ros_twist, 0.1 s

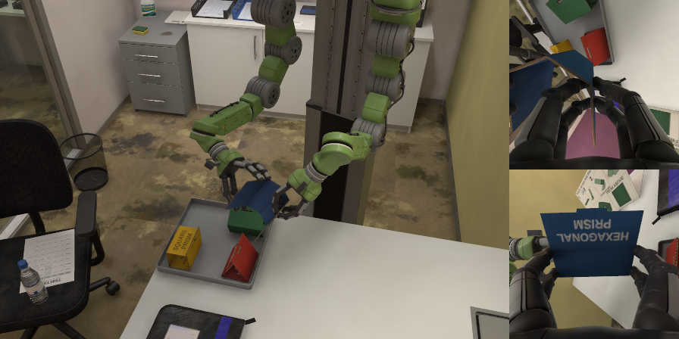R 525 2 295, 30 89 -34, 36 -43 -83, 113, tips 18 -66 147, 18 64 147, -18 64 147, -18 -65 147. L 532 112 283, 36 -44 -83, 5 89 -45, 0, tips 19 2 146, 18 -10 146, -18 -8 145, -18 5 146. Base. Camera 1363 602 1250, -63 -44 -64, -55 83 -2

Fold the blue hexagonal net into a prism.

right_twist: {linear: {x: 0.047, y: -0.042, z: 0.035}, angular: {x: 0.19, y: -0.13, z: -0.40}}
right_gripper: {position: 0.098}
right_thumb: {thumb_x: 0.000, thumb_y: 0.000, thumb_z: 0.000}
right_index: {index_x: 0.000, index_y: 0.000, index_z: 0.000}
right_middle: {middle_x: 0.000, middle_y: 0.000, middle_z: 0.000}
right_ring: {ring_x: 0.000, ring_y: 0.000, ring_z: 0.000}
left_twist: {linear: {x: 0.005, y: 0.005, z: -0.001}, angular: {x: -0.46, y: 0.55, z: 1.07}}
left_gripper: {position: 0.000}
left_thumb: {thumb_x: 0.000, thumb_y: 0.000, thumb_z: 0.000}
left_index: {index_x: 0.000, index_y: 0.000, index_z: 0.000}
left_middle: {middle_x: 0.000, middle_y: 0.000, middle_z: 0.000}
left_ring: {ring_x: 0.000, ring_y: 0.000, ring_z: 0.000}
cmd_vel: {linear: {x: 0.000, y: 0.000}, angular: {z: 0.00}}
